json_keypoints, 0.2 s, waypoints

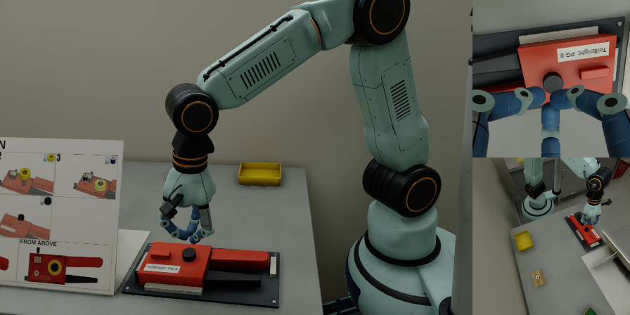R 403 190 103, 10 4 -99, 80 -60 6, 4, tips 0 -15 141, 7 3 140, -7 3 140. Camera 237 656 508, 13 -89 -44, -99 -13 -3
{"arm": {"points": [390.8, 185.3, 222.8, 393.2, 196.7, 102.8, 412.6, 182.3, 104.2], "thumb": [0.0, -14.9, 141.5], "index": [6.9, 3.3, 139.7], "middle": [-6.9, 3.3, 139.7]}}

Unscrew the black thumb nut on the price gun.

{"arm": {"points": [408.9, 192.2, 214.4, 387.8, 208.8, 94.2, 432.4, 175.8, 94.6], "thumb": [0.0, -26.0, 146.5], "index": [22.2, 12.9, 146.9], "middle": [-22.2, 12.9, 146.9]}}
